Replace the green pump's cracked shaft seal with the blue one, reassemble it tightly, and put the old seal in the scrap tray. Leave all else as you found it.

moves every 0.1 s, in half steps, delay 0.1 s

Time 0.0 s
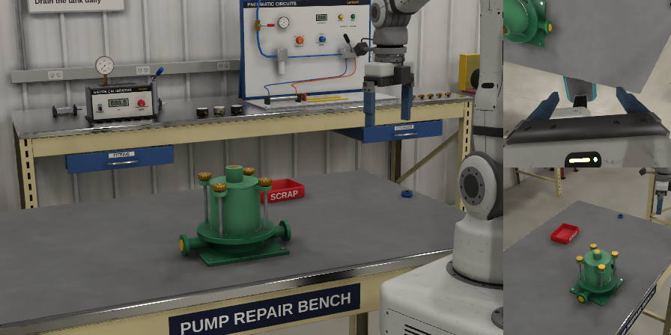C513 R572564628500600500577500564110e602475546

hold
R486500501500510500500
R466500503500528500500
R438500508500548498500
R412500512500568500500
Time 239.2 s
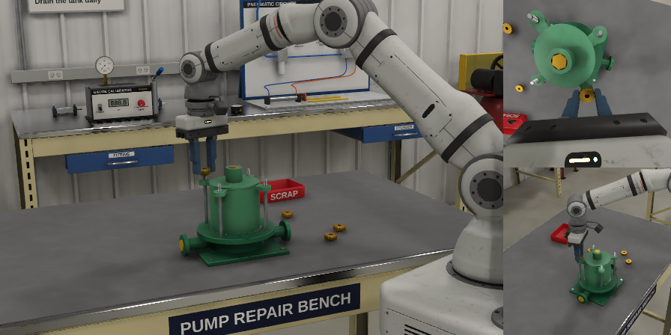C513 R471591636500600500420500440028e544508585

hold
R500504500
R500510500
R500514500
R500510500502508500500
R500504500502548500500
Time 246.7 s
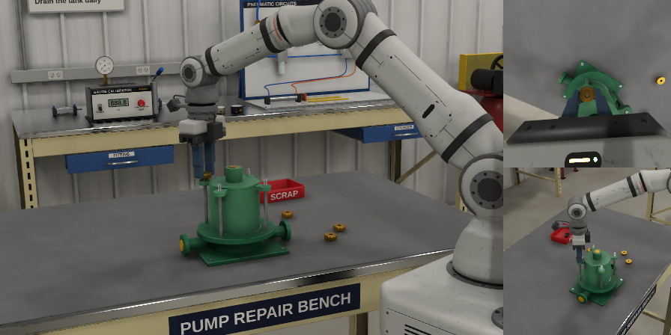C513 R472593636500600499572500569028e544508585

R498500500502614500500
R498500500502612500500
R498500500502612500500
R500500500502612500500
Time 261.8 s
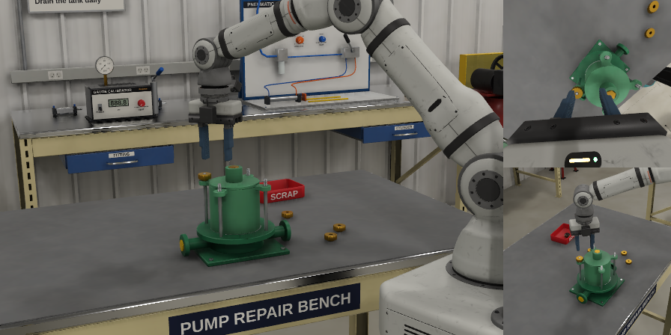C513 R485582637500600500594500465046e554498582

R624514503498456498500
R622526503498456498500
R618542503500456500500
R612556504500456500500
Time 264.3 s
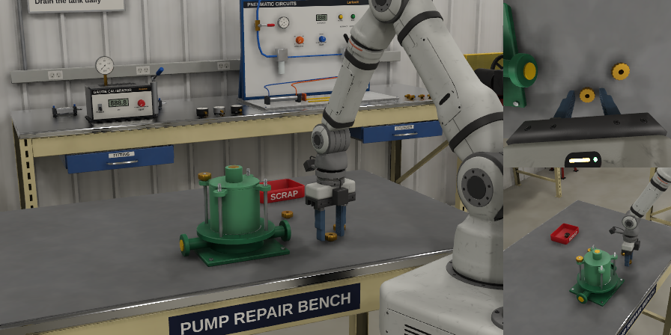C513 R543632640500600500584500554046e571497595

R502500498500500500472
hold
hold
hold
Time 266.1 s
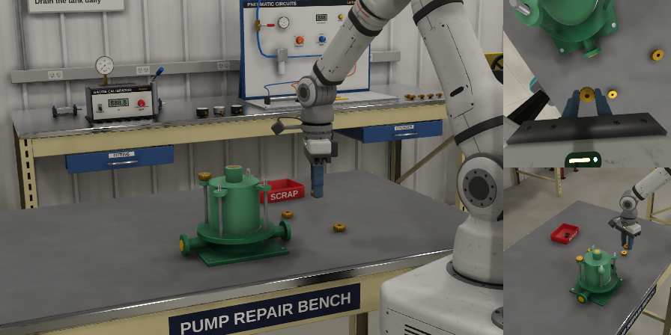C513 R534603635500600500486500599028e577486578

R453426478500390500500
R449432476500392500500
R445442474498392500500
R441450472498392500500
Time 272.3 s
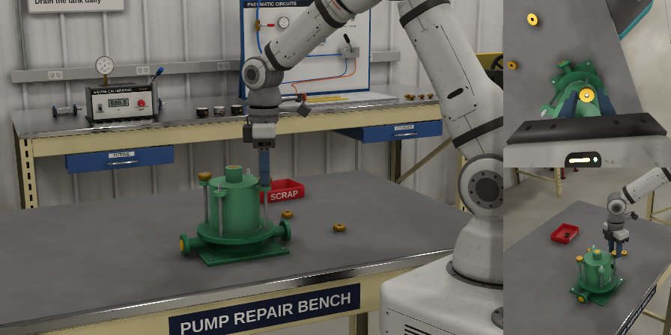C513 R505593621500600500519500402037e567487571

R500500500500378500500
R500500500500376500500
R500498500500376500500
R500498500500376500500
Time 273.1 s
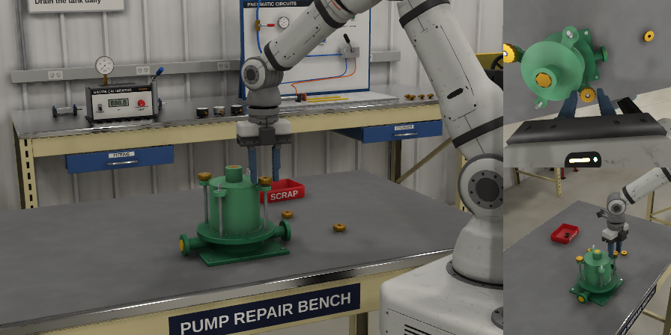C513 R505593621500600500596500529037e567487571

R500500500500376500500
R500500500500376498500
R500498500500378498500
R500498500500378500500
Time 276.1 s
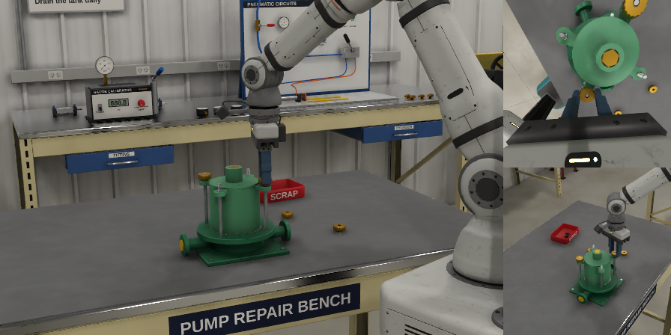C513 R506593621501600500511500599028e567487572

R496500500502616502500
R496498500500616502500
R498498500500616502500
R498498500502616500500
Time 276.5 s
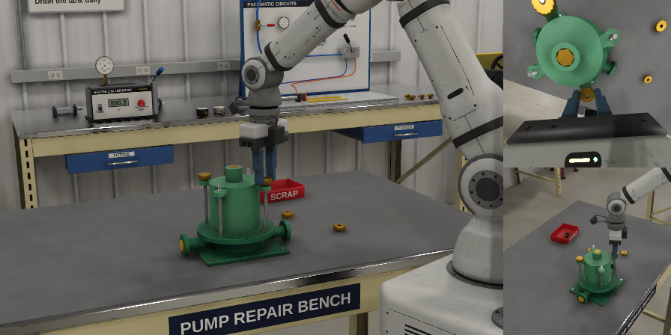C513 R506593621500600500574500567028e567487572

R498500500502616500500
R498500500500614500500
R498500500500614500500
R498500500502614500500
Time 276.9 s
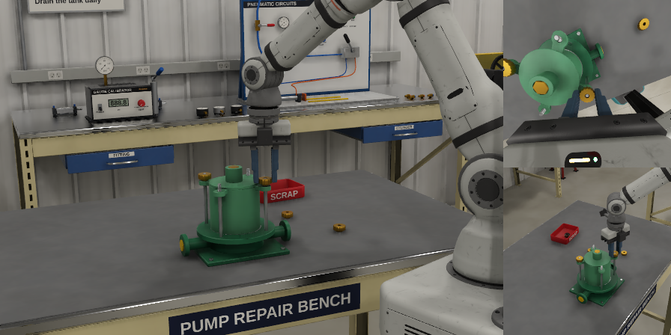C513 R506593621500600500600500491028e567487572

R498500500502616500500
R498500500502616500500
R498500500500614502500
R498500500500614502500
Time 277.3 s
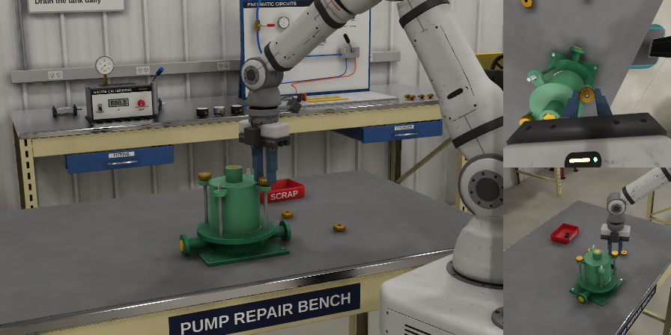C513 R506593621501600500552500415028e567487572

R498500500502614502500
R498500500502614500500
R498500500502606500510
R498498500502568502509
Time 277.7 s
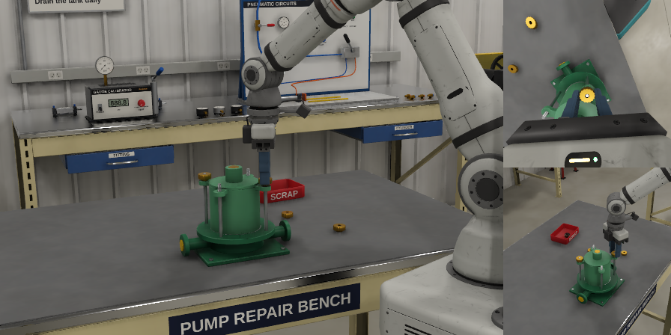C513 R505593621501600500474500403028e567487572

R498498500500526502500
hold
R500500500500492500500
R500500500502450500500
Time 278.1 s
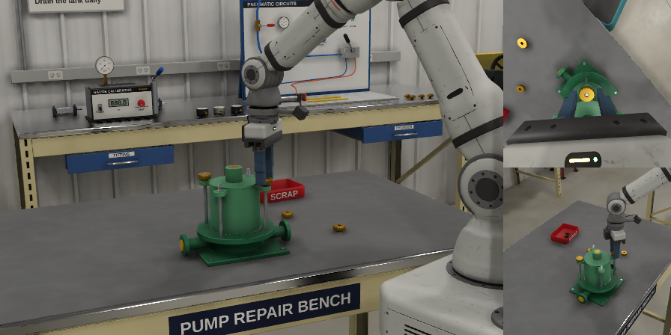C513 R505593621500600500465500406037e567487572

R500500500502404500500
R500500500500382500500
R500500500500378498500
R500500500500378498500
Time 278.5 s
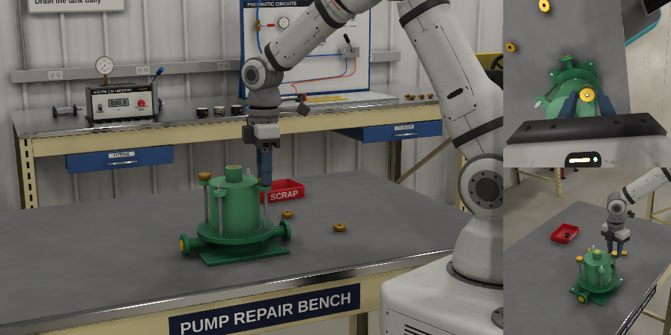C513 R505593621500600500529500404037e567487572

R500500500500376500500
R500500500498376500500
R502498500498378500500
R500500500500378500500
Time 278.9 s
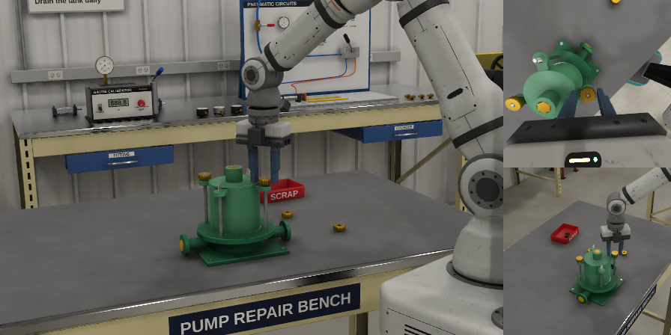C513 R505593621500600500593500463037e567487572

R500500500500376500500
R500500500500376500500
R500498500500378500500
R500498500500378500500
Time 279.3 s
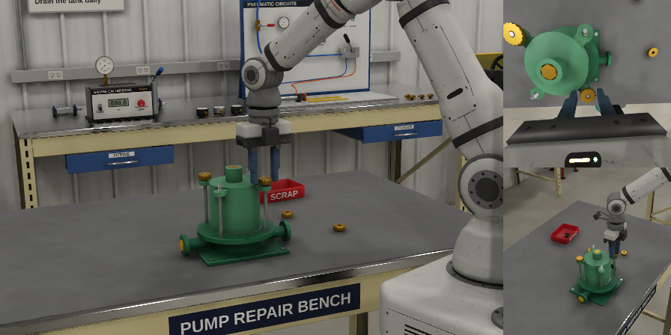C513 R505593622500600500587500549037e567487572

R500500500500376498500
R500500500500376498500
R500500500500376500500
R502500498500378500500
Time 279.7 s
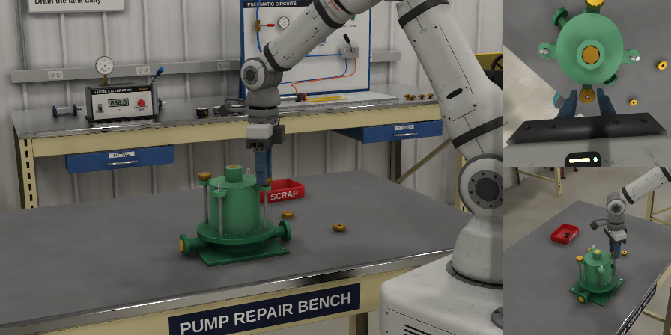C513 R505593622500600500516500599037e567487572

R502500498500378500500
R500500500500376500500
R500498502500376500500
R500498500500378500500
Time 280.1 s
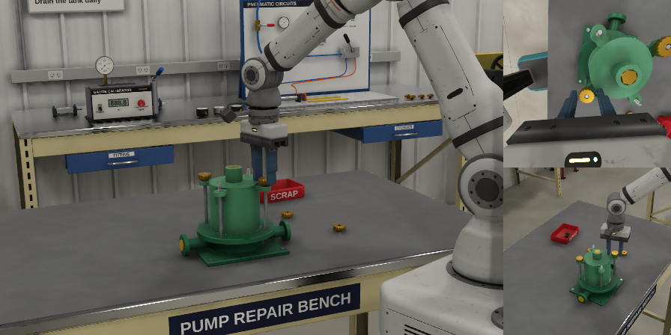C513 R505593622500600500425500566037e567487572

R500500500500378500500
R500500500500376500500
R500500500500384500481
R500500500500426500500
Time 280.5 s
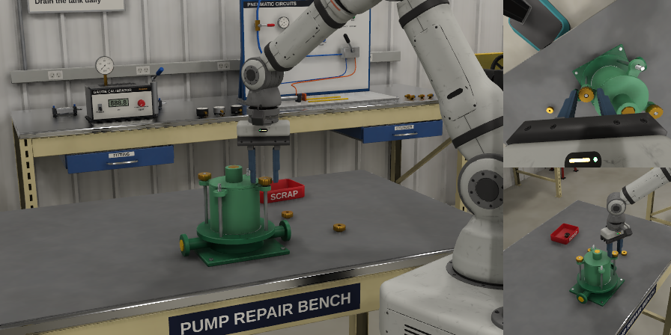C513 R505593622500600500401500485037e567487572

hold
hold
hold
hold
R498500500500546500500
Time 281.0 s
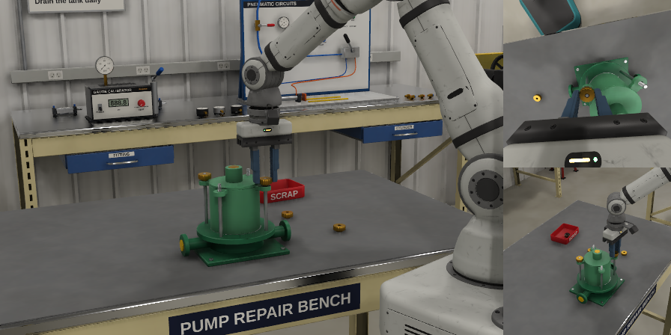C513 R505593622500600500404500473029e567487572

R498500500500592500500
R498500500500614500500
R498500500500616500500
R498500500500616500500
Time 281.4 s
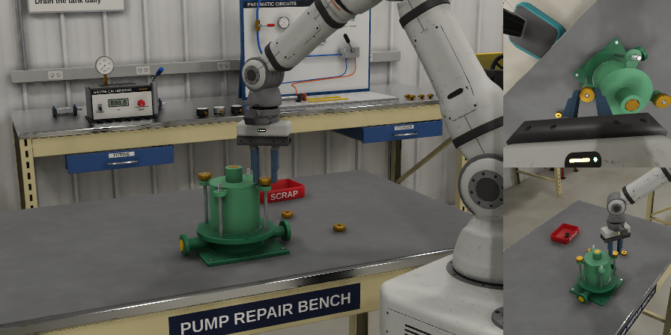C513 R506593622500600500406500534029e567487572

R496500500502616500500
R496500500502616500500
R496500500500616500500
R496500500500616502500
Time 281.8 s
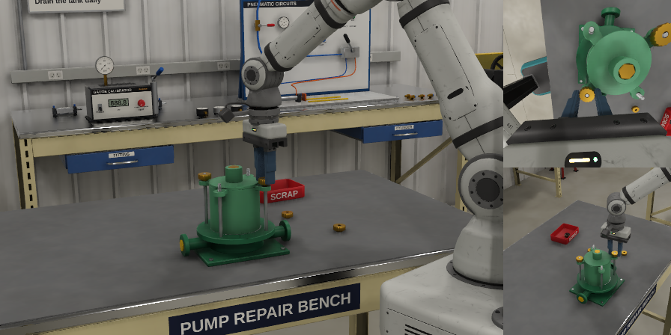C513 R506593621501600500470500595029e567487572

R496500500500616502500
R496500500500616502500
R498500500502616502500
R498500500502616502500
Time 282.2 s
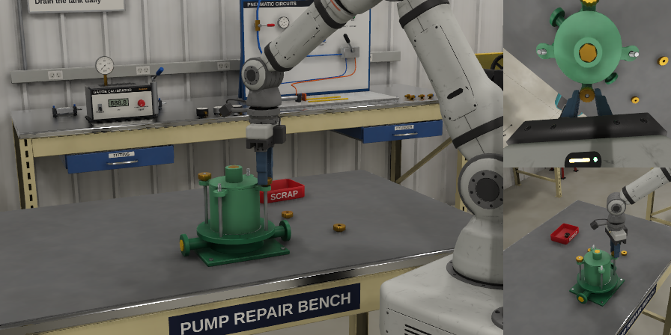C513 R506594621500600500550500587028e567487572

R498500500500616500500
R498500500500616500500
R498500500500616500500
R498500500502616500500
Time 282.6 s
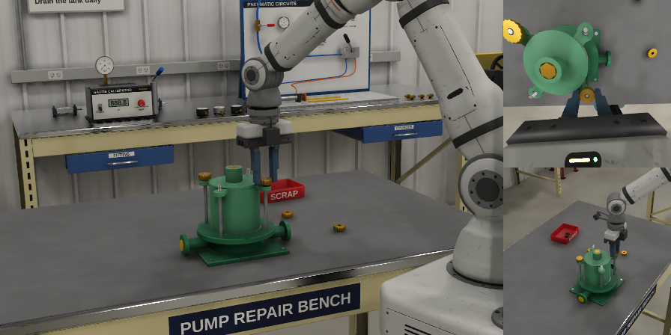C513 R506594621500600500595500532028e567487572

R498500500502614500500
R498500500502614500500
R498500500500616500500
R498500500500616502500
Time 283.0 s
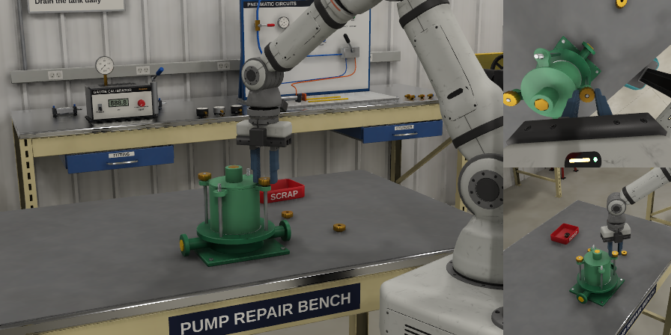C513 R506594621500600500588500452028e567487572

R498500500500614502500
R498500500502614500500
R498500500502616500500
R498500500502616502500
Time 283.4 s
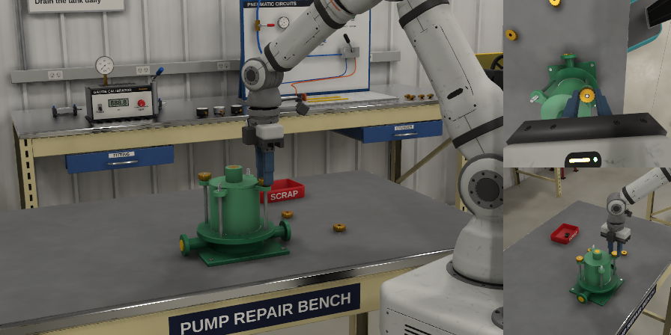C513 R506594621501600500524500403028e567487572

R498500500502606502510
R498500500502568502509
hold
R498500500500504500500
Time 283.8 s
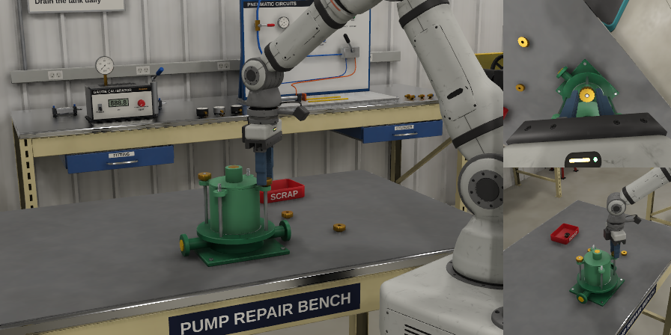C513 R505594621500600500464500407037e567487572

R500500500500492500500
R500500500500454500500
R500498500500410500500
R500498500500388500500
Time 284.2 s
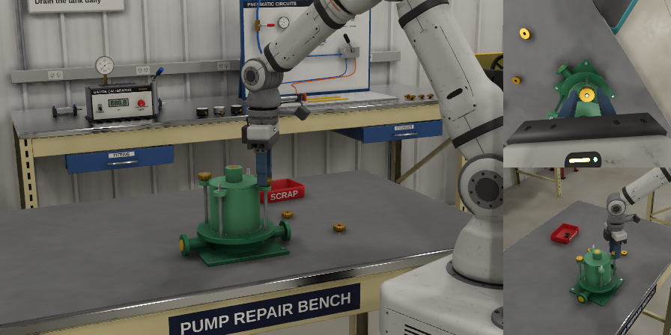C513 R505594621500600500495500400037e567487572

R500500500500384500500
R500500500500384500500
R500500500500384500500
R502500500500384500500
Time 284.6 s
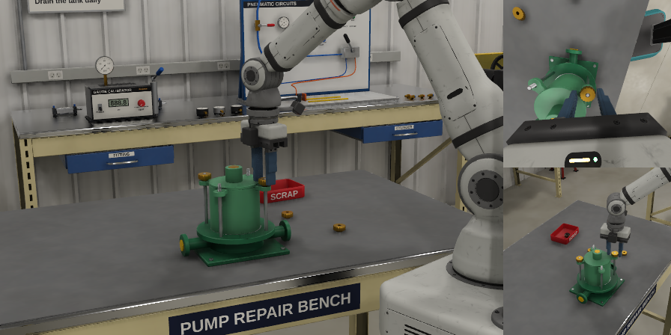C513 R505594621500600500563500423037e567487572

R502500500500384500500
R500498500500384498500
R500500500500384498500
R500500500500384500500
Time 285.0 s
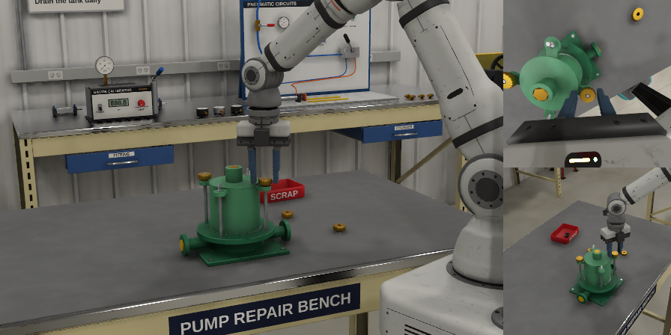C513 R505594622500600500600500496037e567487572

R500500500498384500500
R500498500500384500500
R500500500500384500500
R500500500500384500500
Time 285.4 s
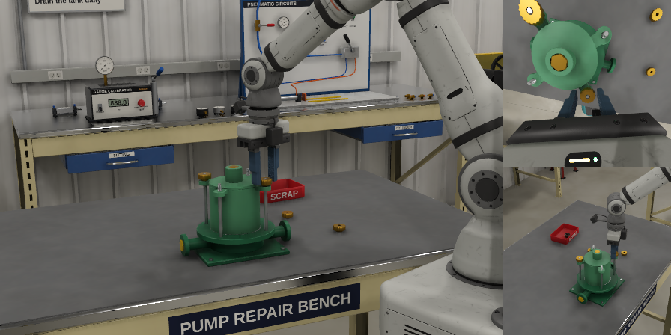C513 R505594622500600500569500572037e567487572

R500500500500384498500
R500500500500384498500
R500500498500384500500
R502498500500384500500
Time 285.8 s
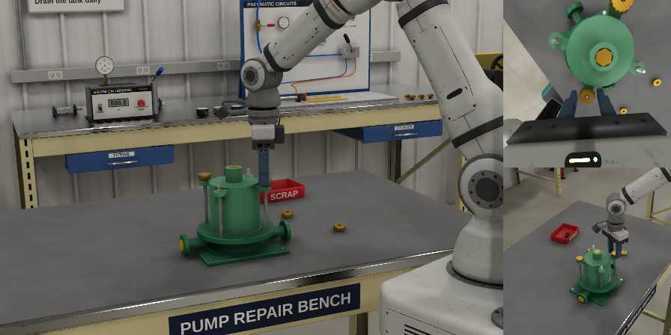C513 R505594622500600500492500600037e567487572

R502498500500382500500
R500500500500382500500
R500500500500384500500
R500500500500384500500
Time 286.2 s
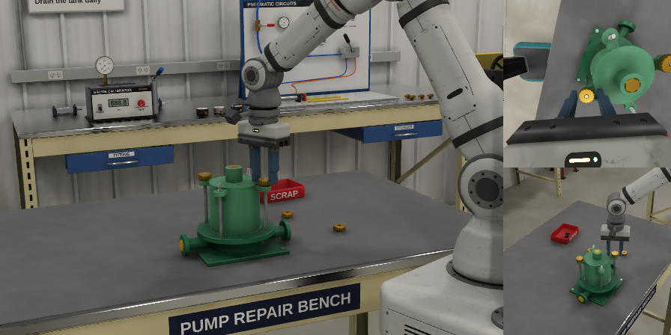C513 R505594621500600500420500560037e567487572

R500500500500384500500
R500500500500384500500
R500500500500392500481
R500498500500430500500
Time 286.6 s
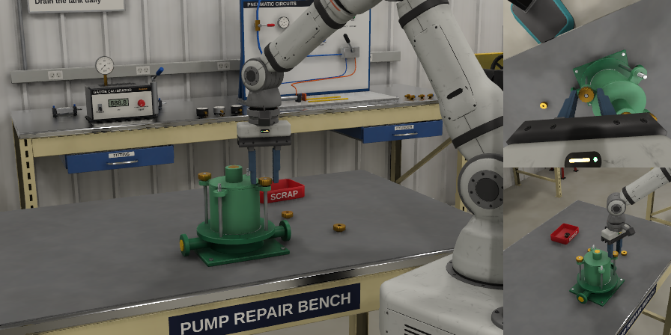C513 R505594622500600500404500472037e567487572

hold
R498498500500496500500
hold
hold
R498498500500546500500
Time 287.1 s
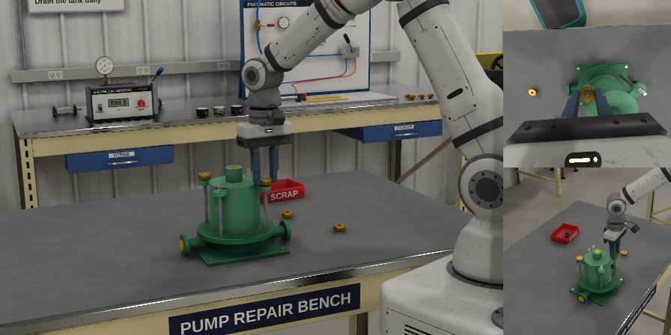C513 R505594622500600500408500460029e567487572

R498498500500592500500
R498500500500612500500
R498500500502614500500
R498500500502614500500
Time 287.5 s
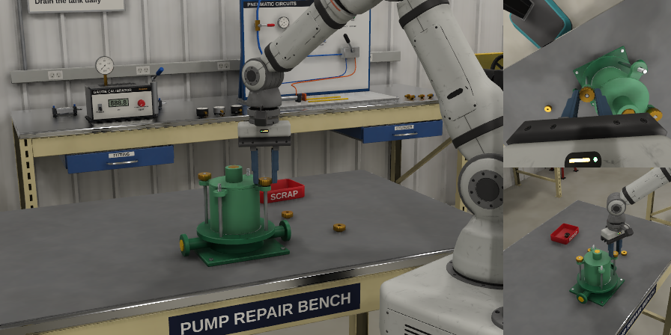C513 R506594622500600500402500520029e567487572

R496500500500614500500
R496500500500614502500
R496500500500614502500
R496500500500616502500
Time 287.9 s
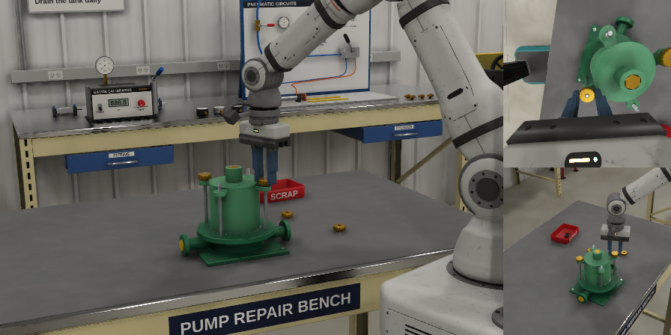C513 R506594622500600500439500579029e567487572

R496500500502616502500
R496500500502614502500
R496500500502612502500
R496500500502604500500
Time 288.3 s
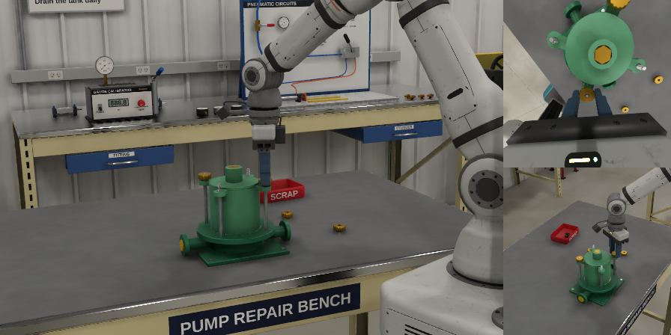C513 R506594621500600500525500597029e567487572

R496498500502594500500
R496498500502588502500
R496498500502586502500
R498498500500588500500
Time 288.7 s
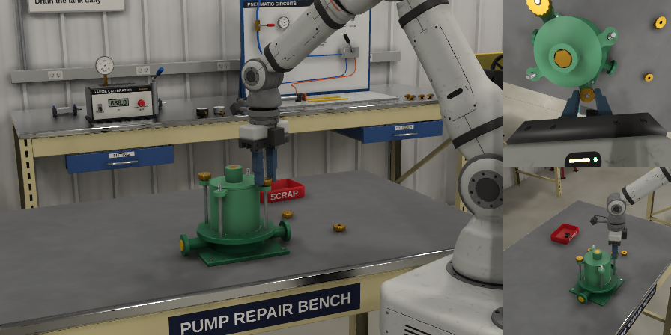C513 R505594622500600500580500561029e567487572

R498498498500588500500
R498498498500588502500
R498498498500590502500
R498500498500590502500
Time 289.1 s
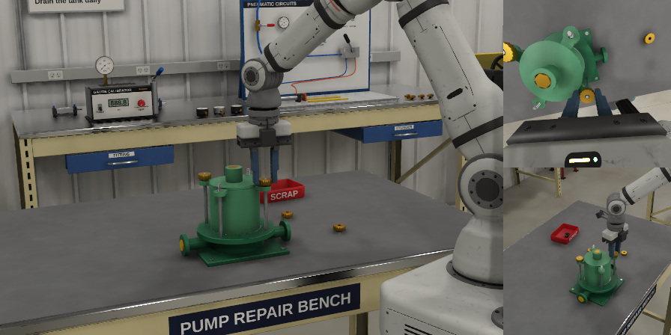C513 R506594622500600500600500505030e567487572

R498500500500588500500
R498500500500588500500
R496500500500590500500
R496500500500590502500
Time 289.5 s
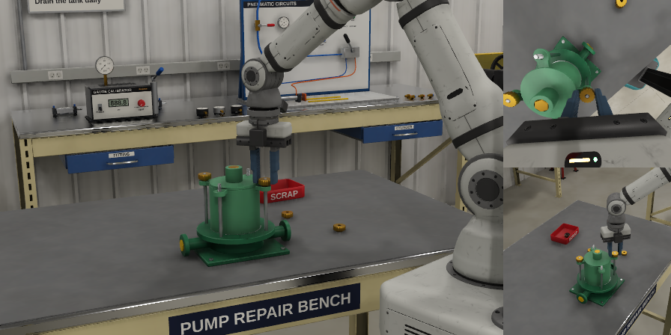C513 R506594621501600500585499447030e567487572

R498500500502588502500
R498498502502588502500
R498498502500590500500
R498498502500588500500
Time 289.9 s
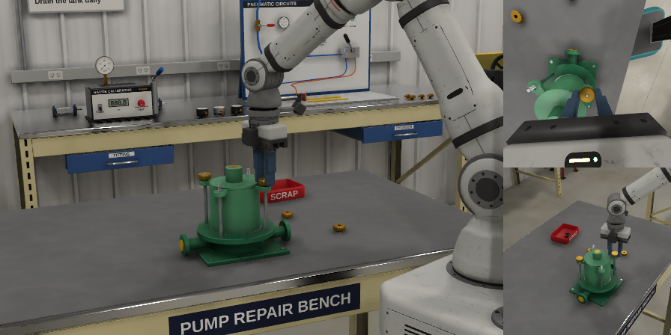C513 R505594621500600500545500411030e567487572

R500500502500580500500
R500500500502554500500
hold
R500500500
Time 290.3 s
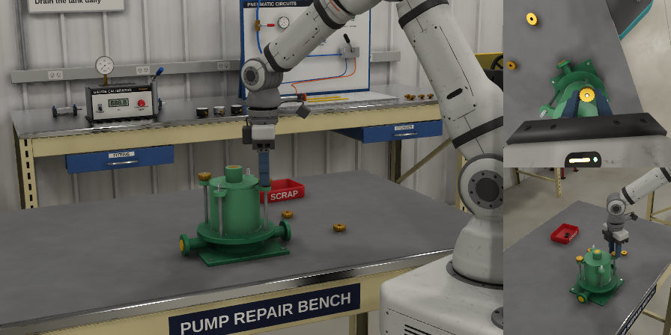C513 R505594621500600500494500400029e567487572

hold
R500500500500502500517
hold
hold
hold
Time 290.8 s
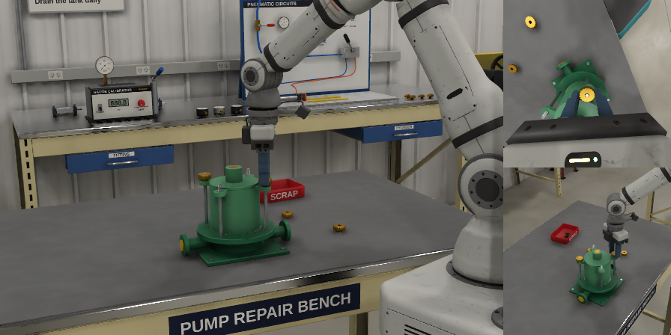C513 R505594621500600500492500400035e567487572

hold
hold
R500496500500498500500
R500478500500494500500
R506460504500484500500
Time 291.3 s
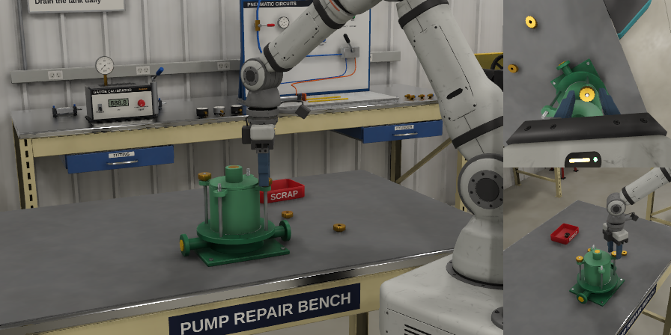C513 R505593622500600500493500400046e567487572

R529458519500458500500
R556472540500430500500
R576500557498414500500
R589526562498408500500
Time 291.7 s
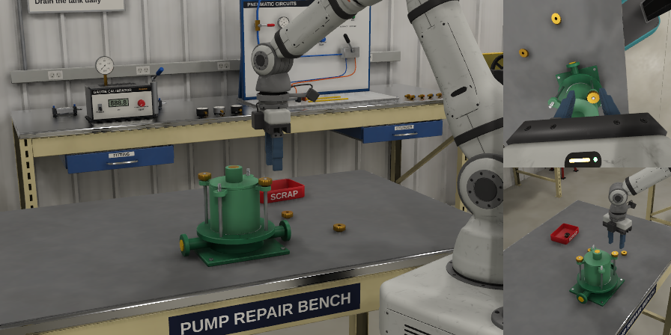C513 R513586627500600500529500404046e572485571

R589548562500406500500
R585558561500406500500
R580566559500408498500
R578570557502410498500
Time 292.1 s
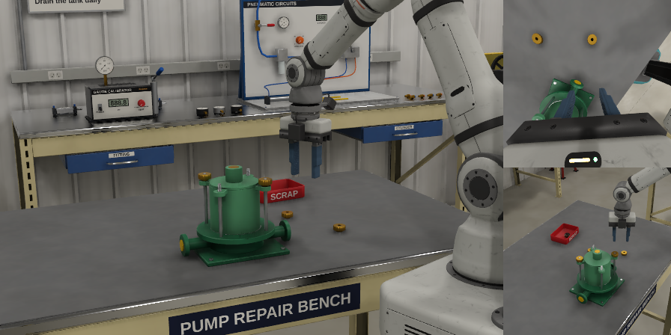C513 R530597641499600499583500443046e576486578

R576574555502408500500
R572578551500408500500
R560582542500412500500
R543580530500420498500
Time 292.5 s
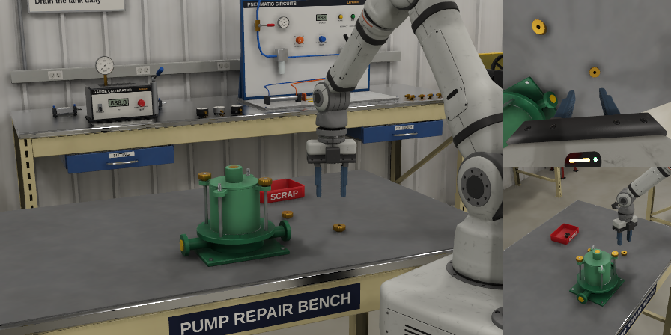C513 R547615653499600499599501513046e578493593

R525566517502442498500
R508548508502464500500
R502526500
R500508500500496500500
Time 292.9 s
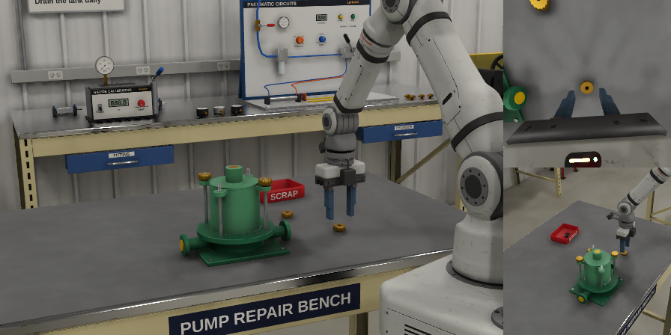C513 R550626656500600500591500542046e577498599

R500498500
R500498500
hold
hold
R498512502
